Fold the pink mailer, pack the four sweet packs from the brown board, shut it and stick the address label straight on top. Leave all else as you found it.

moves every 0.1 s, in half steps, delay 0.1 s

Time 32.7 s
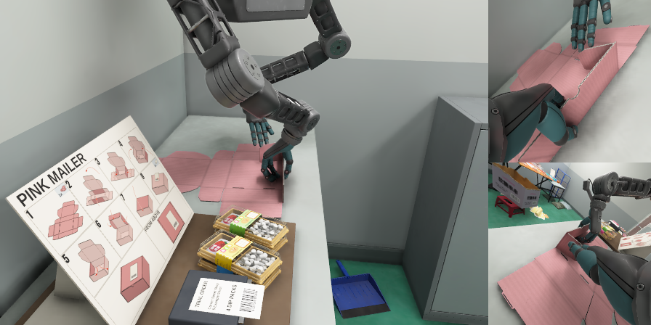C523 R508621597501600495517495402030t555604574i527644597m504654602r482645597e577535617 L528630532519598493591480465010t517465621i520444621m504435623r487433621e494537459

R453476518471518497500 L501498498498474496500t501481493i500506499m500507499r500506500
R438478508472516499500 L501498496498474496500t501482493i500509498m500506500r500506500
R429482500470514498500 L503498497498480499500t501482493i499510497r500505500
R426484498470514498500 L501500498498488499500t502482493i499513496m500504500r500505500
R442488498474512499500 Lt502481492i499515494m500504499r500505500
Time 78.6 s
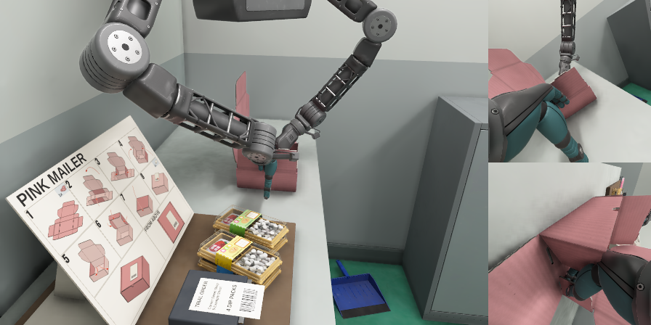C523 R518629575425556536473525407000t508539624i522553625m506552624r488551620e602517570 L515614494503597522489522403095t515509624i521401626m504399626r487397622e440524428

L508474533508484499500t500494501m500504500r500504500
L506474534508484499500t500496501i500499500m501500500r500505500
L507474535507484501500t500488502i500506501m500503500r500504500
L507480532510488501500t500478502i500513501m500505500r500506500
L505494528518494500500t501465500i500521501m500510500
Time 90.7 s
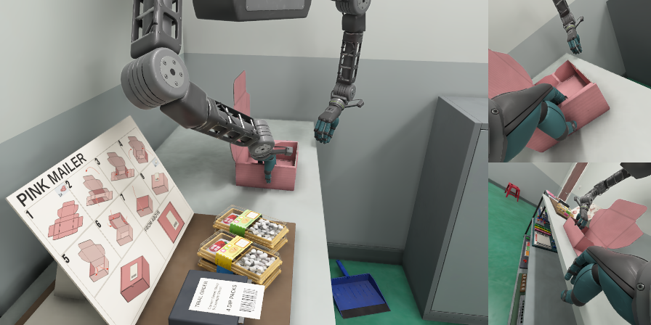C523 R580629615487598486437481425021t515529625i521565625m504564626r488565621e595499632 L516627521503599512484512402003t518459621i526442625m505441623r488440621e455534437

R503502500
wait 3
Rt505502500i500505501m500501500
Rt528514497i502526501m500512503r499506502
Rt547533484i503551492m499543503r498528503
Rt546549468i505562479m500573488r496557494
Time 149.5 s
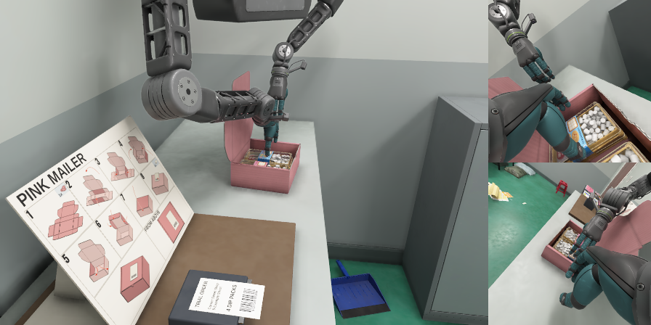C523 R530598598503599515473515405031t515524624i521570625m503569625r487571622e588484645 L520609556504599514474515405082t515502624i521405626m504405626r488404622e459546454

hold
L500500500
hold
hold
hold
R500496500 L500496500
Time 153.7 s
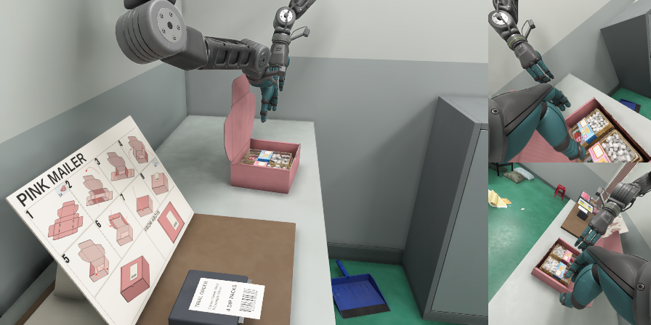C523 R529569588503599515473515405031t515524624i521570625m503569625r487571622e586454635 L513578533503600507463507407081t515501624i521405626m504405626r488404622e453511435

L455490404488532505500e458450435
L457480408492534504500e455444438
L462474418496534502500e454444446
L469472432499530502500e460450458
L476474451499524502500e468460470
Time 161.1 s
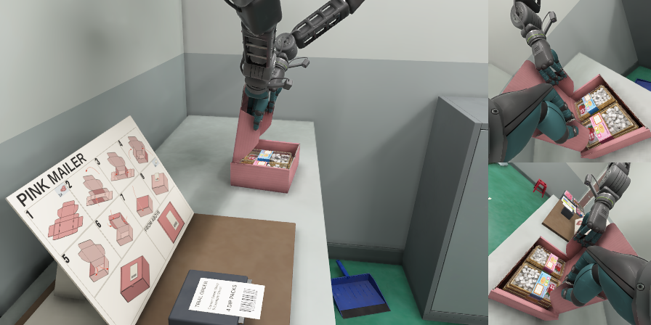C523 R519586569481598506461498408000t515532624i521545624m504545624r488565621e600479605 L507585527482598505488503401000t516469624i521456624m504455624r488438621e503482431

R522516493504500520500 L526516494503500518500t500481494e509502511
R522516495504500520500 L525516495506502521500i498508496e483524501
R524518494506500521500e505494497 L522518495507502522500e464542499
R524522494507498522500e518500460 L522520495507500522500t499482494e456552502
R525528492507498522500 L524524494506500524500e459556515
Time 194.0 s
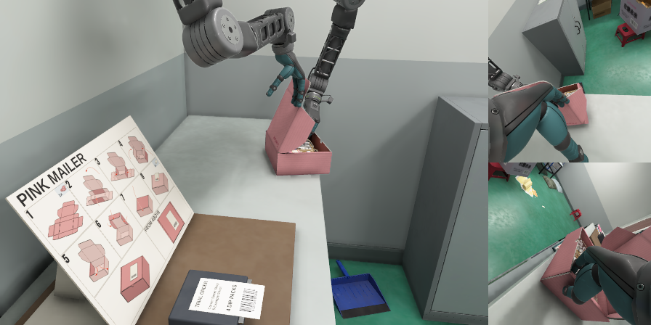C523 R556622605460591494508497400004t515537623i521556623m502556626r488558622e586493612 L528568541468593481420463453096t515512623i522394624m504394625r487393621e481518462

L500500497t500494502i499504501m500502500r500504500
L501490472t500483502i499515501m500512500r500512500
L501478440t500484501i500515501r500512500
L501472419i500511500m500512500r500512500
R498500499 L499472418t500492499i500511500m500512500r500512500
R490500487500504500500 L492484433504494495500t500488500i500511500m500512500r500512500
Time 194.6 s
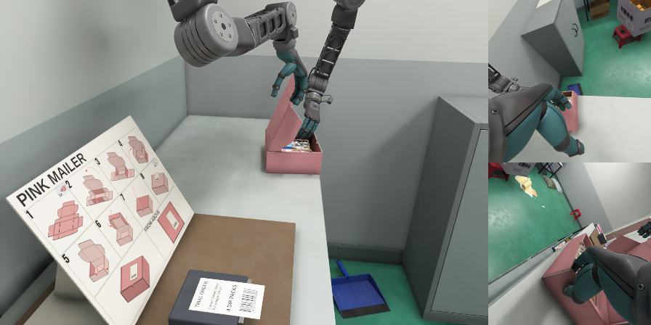C523 R556622605460591494508497400003t517538623i521557623m502555625r488556621e586493612 L528563526468593482420463453069t515495624i521412626m504409625r488410622e477515449

R482500469500510500500t501526488i499488495 L478498452508484491500t500486500i500511500m500512500r500512500
R475500455500512500500 L468506460510480488500t500488500i500511500m500512500r500512500
R475500455500512500500 L469508463512478486500t500491500i500505500m500512500r500512500
R475500455500514500500r500497499 L467510464512478486500t500498500i500506500m500505500r500505500
R474500454500514500500 L467508464512478489500t500498500i500504500m500505500r500505500
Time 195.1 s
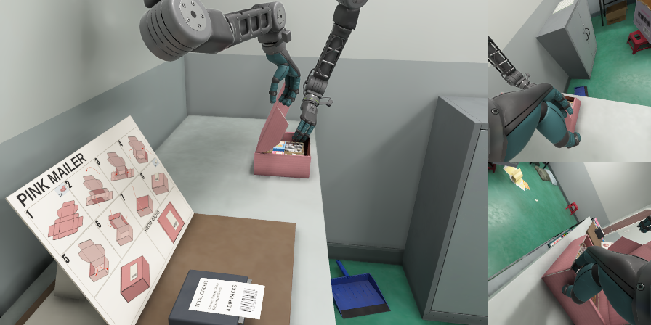C523 R550622595460591498498497400003t516538623i520557623m502555625r488556621e588492610 L521564515481597486426477437037t515479624i521426626m504427625r488427622e463508432

R475500452500512500500 L467508464512478489500t500501500i500502500m500501500r500502500
R475500455499512502500 L470508461510478488500t500494499i500504499m500503499
R476500454499512502500 L469510463513478488500t500498500i500502500m500501500
R475500455500512500500 L470508464513478488500t501492498i500506499m500503499
R475500455500512500500 L469508463512478489500t500499500i500501500m500501500
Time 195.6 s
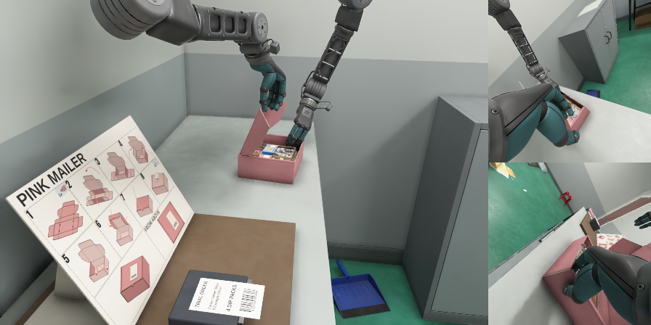C523 R543622583460592503486497401003t516538623i520557623m502555625r487555621e590493605 L513566506494600495439492421030t515475624i521432625m504430625r488429622e449497418

R475500455500512500500 L470508464510480488500t500501500i500498500
R475500455500512500500t500526488i500487494 L479506475508486491500
R475500455502512501500
R485500469499508502500
R495500488499504502500
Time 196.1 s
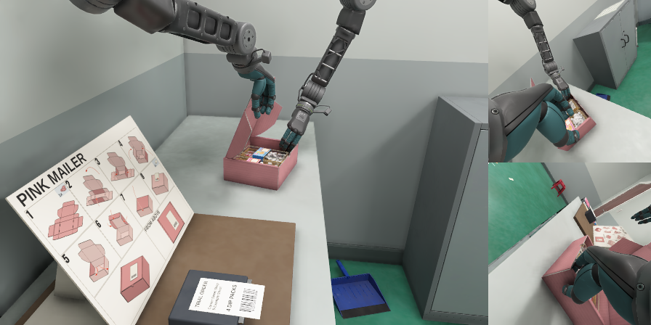C523 R537622572460591507476497403003t516538623i520557623m502555625r487555621e591495600 L509567501501600500448500415031t515476624i521430625m504431625r488429622e443489413

L500500500
hold
Rt499522490i500489495m502490495
Rt499510496i500495498m501496498r500499500
Rt500499500i500501500m500501500r500501500
R500500500t500497500i500503500m499503500r500503500
Rt500496500i500505500m499504500r500505500
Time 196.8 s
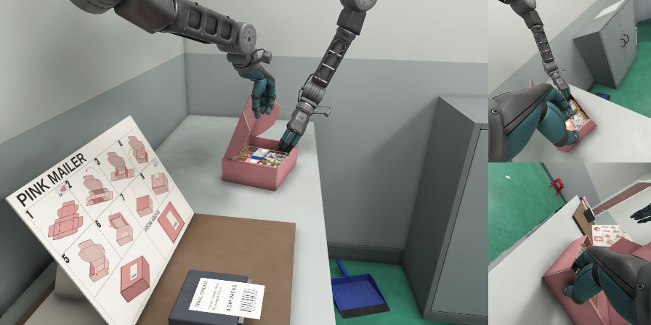C523 R537622572460591507476497403006t517536623i521559623m503557626r487555621e591495600 L509567500501600500448500415031t515476624i521430625m504431625r488429622e443489413

Rt499490500i500511501m500511499r500510500
Rt499491502i500514502m501511500r500510501
Ri500510502m502508500r500508501
Ri500504501m501502500
Rm501500500
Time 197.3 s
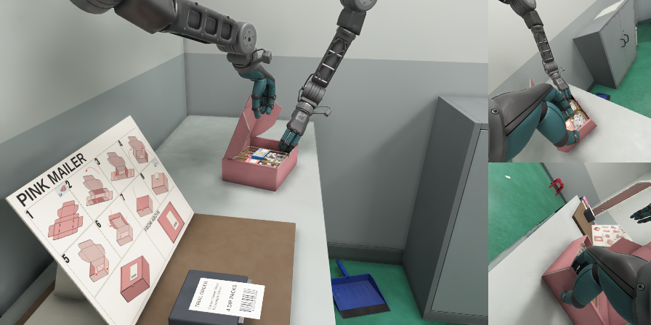C523 R537622572460591507476497403030t515526624i521573625m503568625r487567622e591495600 L509567501501600500448500415031t515476624i521430625m504431625r488429622e443489413

hold
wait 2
R500498500e500498494 L500496500
R500486500e500486494 L500486500e499484502
R500470500i500499500e500468497 L500470500e499470502
R499458502i500496500e502458501 L500458500e500458500
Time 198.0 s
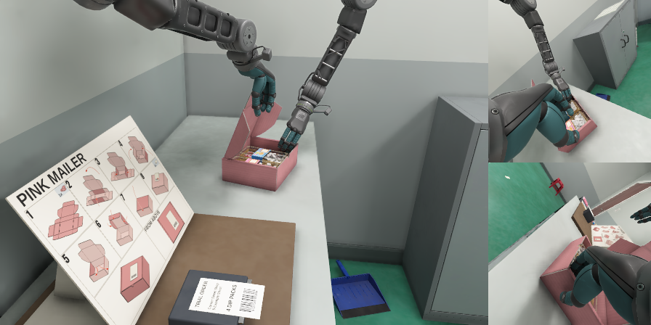C523 R537619572460591507476497403029t515526625i521573625m504568625r487568622e591492599 L509564501501600500448500415031t515476624i521430625m504431625r488429622e443486413

R500456500i500495500e502456501 L500456500e500456500
R500462500e498462499 L500462500e500460500
R500476500e500476497 L500478500e500474500
hold
hold
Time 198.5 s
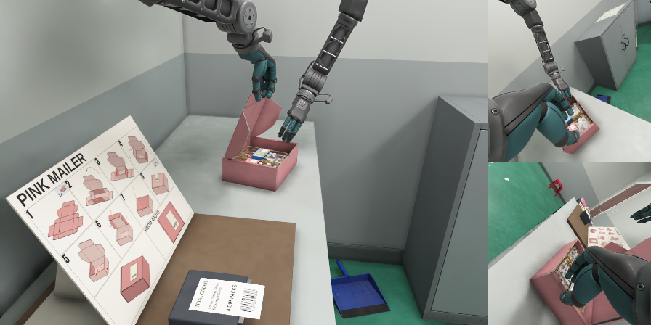C523 R537611572460591507476497403027t515526625i521568625m504568625r487568622e591484599 L509556500501600500448500415031t515476624i521430625m504431625r488429622e443478413

hold
L500498500
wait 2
R497494497498500499500
R494482492496498499500e507492501
R489468488490496499500e513486498
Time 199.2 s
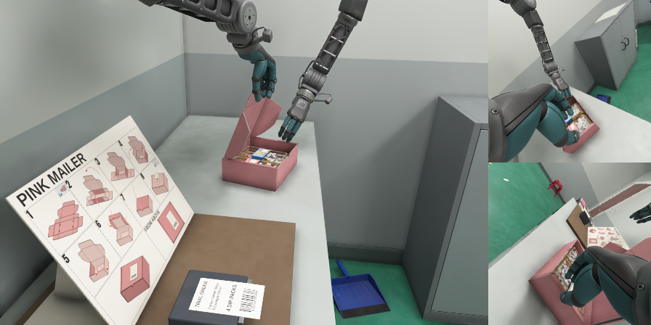C523 R536609572460591506476495403027t515526625i521568625m504568625r487568622e592483599 L509556501501600500448500415031t515476624i521430625m504431625r488429622e443478413

R487458484487494497500e515482497
R488448487487492494500e517478501
R491442489489490491500e520472501
R495436493492488488500e521468503
R498434499496486483500e521468503
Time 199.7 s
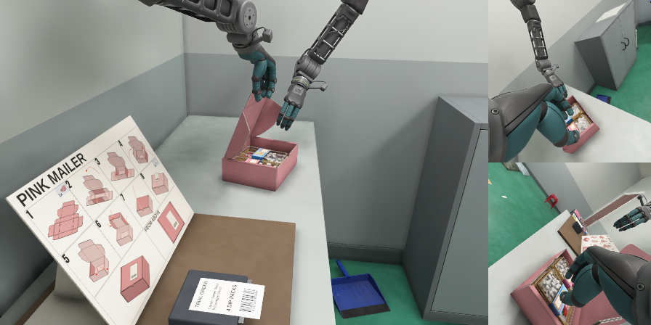C523 R534595568466594493483487402027t515526625i521568625m504568625r487568622e597476599 L509556501501600500448500415031t515476624i521430625m504431625r488429622e443478413

R505436510501484477500e520466504
R507438519508486475500e518466507
R509442529514490475500e516466506
R509446536518492476500e515468507
R506452539521494478500e512472508
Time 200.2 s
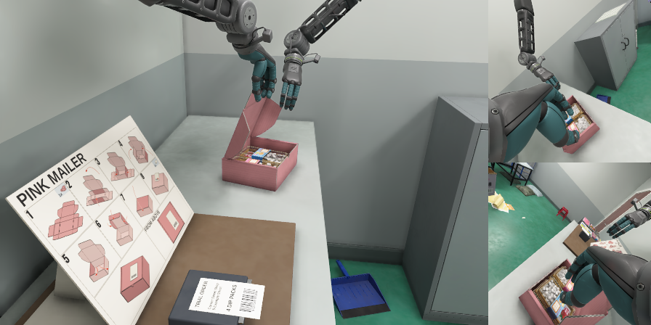C523 R537579574488599498493497400027t515526625i521568625m504568625r487568622e602467601 L509556501501600500448500415031t515476624i521430625m504431625r488429622e443478413

R503458539524498481500e510474506
R500464534521500484500e505482507
R499472526516500490500e505486504
R500484518511500493500
R502492507
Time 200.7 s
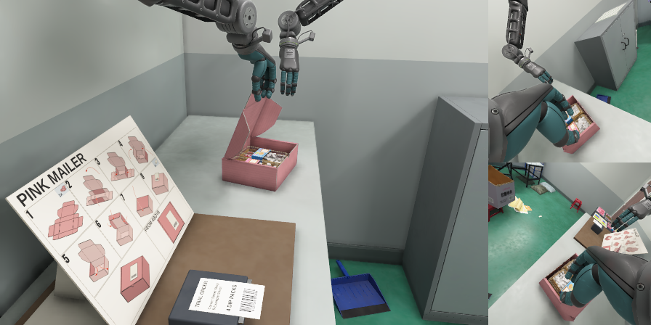C523 R538571582500599515494515401027t515526625i521568625m504568625r487568622e603462603 L509556501501600500448500415031t515476624i521430625m504431625r488429622e443478413

hold
R500500500
hold
Rt500498500i500502500m500501500r500502500
Rm500502500 L494518513500504500500
L487542534500510500500
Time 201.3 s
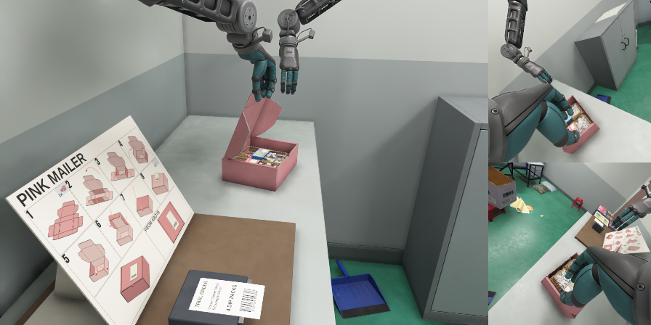C523 R538570582500599515494515401029t515525625i521569625m504569625r487569622e603462603 L509557501501600500447500415031t515476624i521430625m504431625r488429622e442479414

L480556548502514501500
R500500500 L479558550502516501500
R494504495499502510500 L485544540504514508500
R487510491499504523500 L491526526507514522500
R485514487500504531500 L500516516509514529500
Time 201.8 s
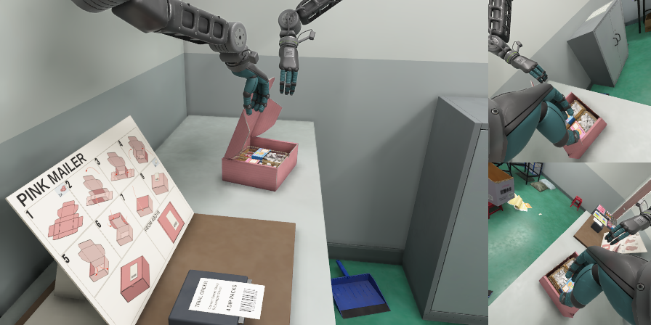C523 R536571582493599515492514401031t515524625i521569625m504570625r487570622e604461601 L504569512493600503436498423031t515476624i521430625m504431625r488429622e441491424

R479516488500504534500 L497516516510514532500
R479514490498504533500 L496514517510514532500
R481514489498506533500 L494514516511514530500
R488510492501504524500 L495510512507510522500
R494506495 L499504504504504511500
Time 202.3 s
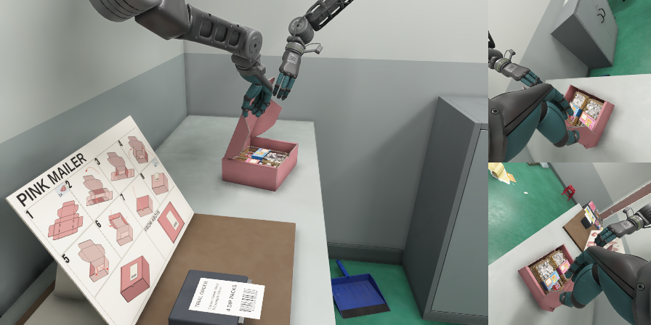C523 R530575579467593516484511402031t515524625i521569625m504570625r487570622e606460599 L502573517468594514429486431031t515476624i521430625m504431625r488429622e449494426

hold
hold
R490526505 L490528505
R481556510 L479558509
R472568511 L472570511
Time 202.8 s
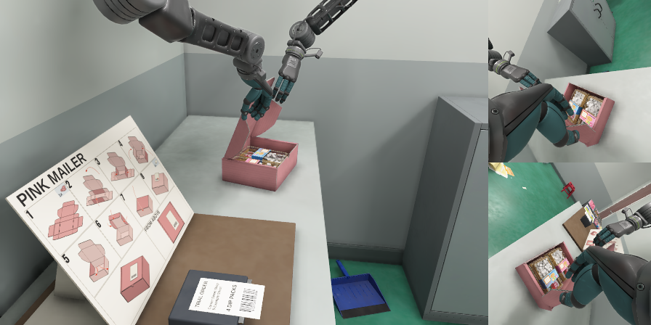C523 R528581580466593516484511402031t515524625i521569625m504570625r487570622e604466596 L500579518466593514430485431031t515476624i521430625m504431625r488429622e449495428

R477562509t500507500i500495500m500495500r500494500 L478562510t500496500i500505500m500504500r500505500
R485538505498502499500 L489538507501496498500
R492512501497506497500i500495500m500495500r500494500 L498514506504490495500i500505500m500504500r500505500
R500498494497508497500t500505500i500495500m500495500r500494500 L506500505504486493500t500497500i500505500m500504500r500499500
R500498494496508499500t500505500i500495500m500495500r500494500 L506498505502486494500t500497500i500505500m500504500
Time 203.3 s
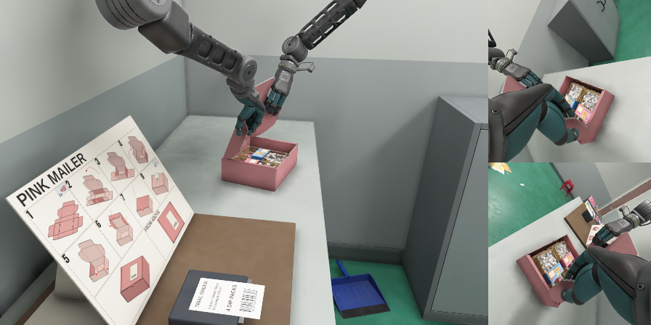C523 R524589581467593515481510402018t515531625i521564625m504564625r487563622e600474593 L498588520468594514434489426022t515472624i521436625m504435625r488434622e451497430

R498498496494508498500t500505500i500495500m500495500r500494500 L506498508504484495500i500505500m500504500
R495498496495510496500t500501500i500494500m500495500 L508498509505484494500t500497500i500505500m500504500
R494496495495510496500i500494500m500495500r500499499 L505498510504482493500t500497500i500505500m500504500
R494496495494510498500i500494500m500495500 L504498511504482493500t500497500i500505500m500504500
R495496493494510498500i500494500m500494500 L505498512502482494500t499501500i500505500m500504500
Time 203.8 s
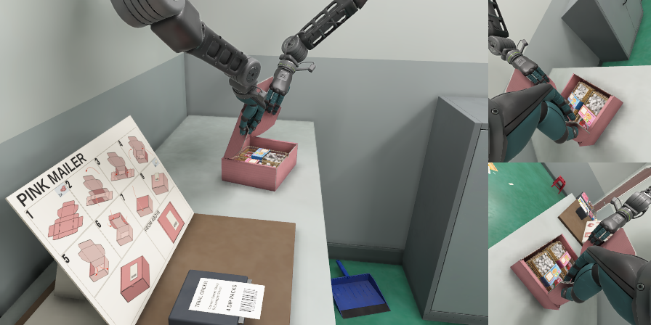C523 R523588580471595514473505404009t515532625i521555626m504556626r487559622e600475592 L499587522472595513445495416011t516469624i521444626m504442625r488432622e458495429

R495496493494512498500m500494500 L505498512502482494500i500505500m500504500
R492498491496514499500t500508498i500497499m500499499 L505498515505482494500i500505500m500504500
R492498488496516499500t501515495i500495497m500499498r501499500 L506498521505480494500m500505500
R491498482494518500500t501518494i500494496 L506498524505480497500t500499500i500502499m500502500e540496508
R488498480493520502500t501514495m500496498 L506498526505480497500t501493498i500504498m500500499r500501500
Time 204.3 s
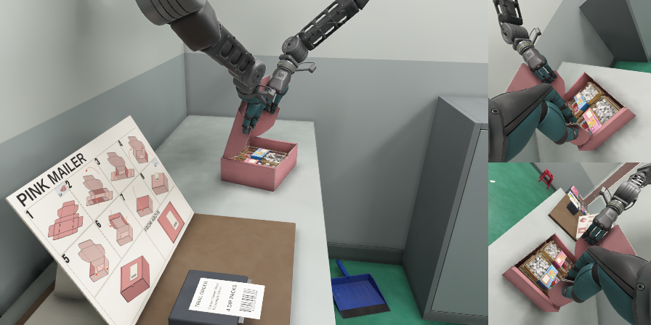C523 R522588577474596513460501408000t516537624i521550624m504553625r488558621e601475588 L501587527475596511461501408008t515472624i521450626m504448625r488432622e468494430

R488498477493522502500t500512496i499493497m501495498r500499500 L506498526505478497500t501486496i499506497m500500498r500502500
R488498480494520500500t500514496i499491497r500499499 L508498525505480497500t502479494i499507497m500503498r500503499
R495498488497512500500t500516495i499490496r500498499 L507498516504488498500t502480494i500505497r500503499
Rt501518493i499489495 Li500507497m500504499
hold
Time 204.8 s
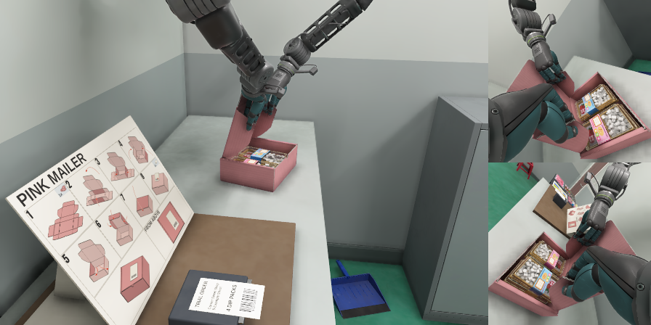C523 R520588573475596512448497415000t516537624i521550625m505551624r488556620e601476582 L502587531475596511474505404000t516468624i521455624m504450623r488435621e476493432

Lt501481494r500501500
hold
R500502497500500503500 L501502498500500503500
R509510487504502514500 L506512490504502514500
R521522476509504523500 L515524479509506523500
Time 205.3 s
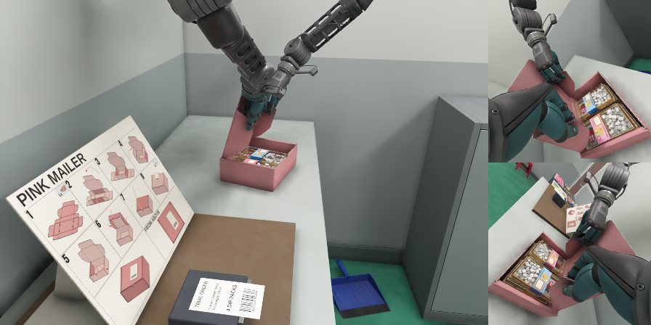C523 R520589572471595514447496415000t516538624i520550625m505551624r488556620e602475581 L502588531471595513474505404000t516467624i522455624m504452622r488436621e479492432

R530530473514504527500 L528532476512506529500
R530534481517502530500 L530534481513504532500
R530536486515500531500 L529536488514502533500
R530540486515498531500 L528538489515500531500
R531548492515498529500 L526546485514500530500
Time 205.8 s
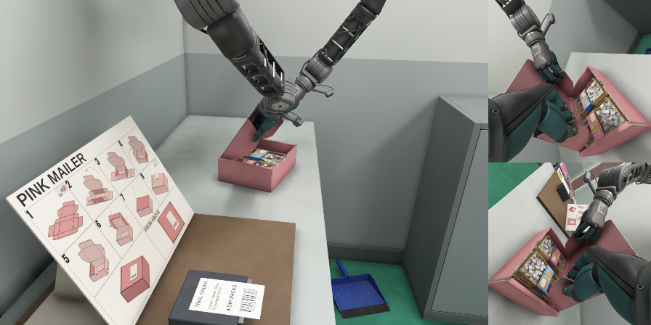C523 R527597568447581525448493415000t516538624i520550624m505551624r488556620e598479559 L508596526447581524470508405000t516467624i522455624m504452622r488436621e480498441

R531556495514500527500 L524554481512502529500
R524544497510500519500 L517542486509502521500
R511522499504500508500 Li498509496r500501500
R504510501500500500500 L500504500500500503500
hold
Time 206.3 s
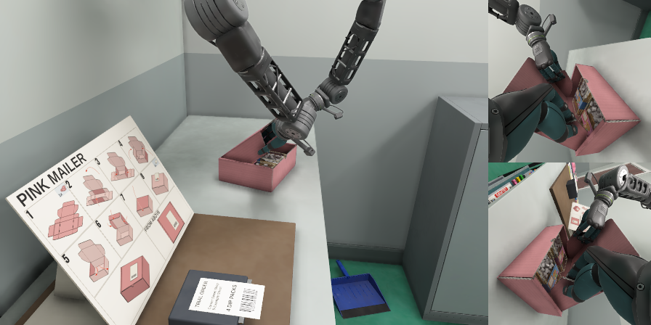C523 R531604567435570531449491414000t514538624i520550624m505551624r488556620e590486553 L512604524436571529468510406000t515467624i522455624m504452623r488437621e484503454

hold
L500500500t502484494i498508496r500501500
Lt501492498i499504498
Rt503517494i500488495m500498500 Lt500501500i501500500r500499500
Lt500503500i501499500m500498500r500497500
Lt500505500i500497501m500495500r500494500
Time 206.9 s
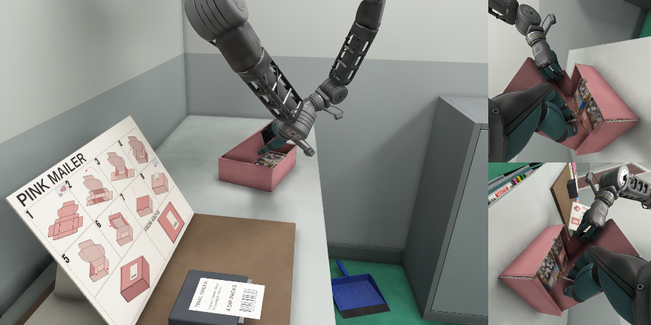C523 R531604567435570531449492414000t515538624i520550625m505551624r488556620e590486553 L512604524436571529468510406001t516468624i522453625m504451623r488437621e484503454

Lt500509500i500484501m500486501r500489500
Lt500509500i500483502m500486502r500493501
Lt500507500i499483501r500499501
Lt500502500i499493500m500495502r500506501
Lt500495500r500506500
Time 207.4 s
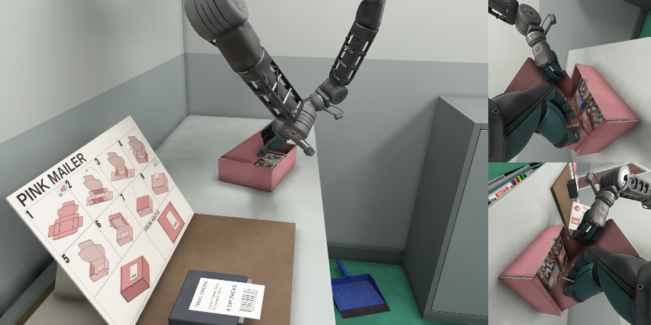C523 R531604567436570532449492414000t515537624i521550625m505551625r488556620e590486553 L512604524436571529468510406029t515479624i522435626m504436624r488429622e484503454

Lt500493500
Lm500499500
Lt500496500
Rt504518493m500499499r500499500 Lt500496500
hold
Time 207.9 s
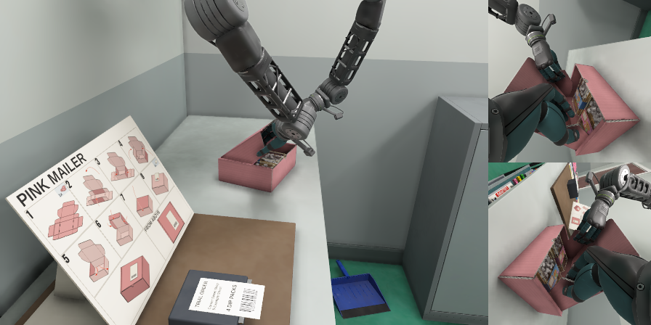C523 R531604567436570532449492414000t515537624i521549625m505551625r488556620e590486553 L512604523436571529468510406025t515474625i521435626m504434625r488434622e484503454

Lt500496500
Lt499496499
hold
hold
Rt504518494r500498499 L492506491495508503500t500497499
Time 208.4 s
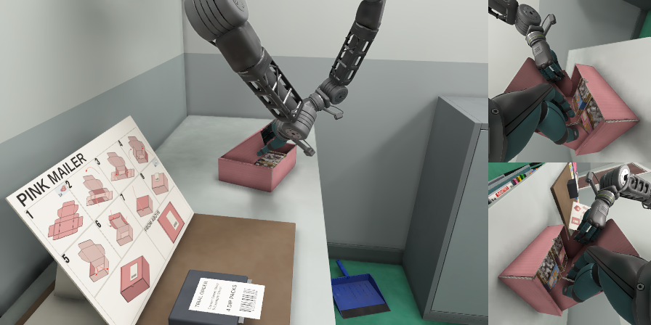C523 R531604567436570532449492414000t515537624i521550625m505551624r488556620e590486553 L512604523436571529468510406023t515472624i521435626m504434625r488434622e484503454

L488508480489516504500
L501496474492514504500
L522478480496506502500t500501501
L534470482t500502501
L534472482
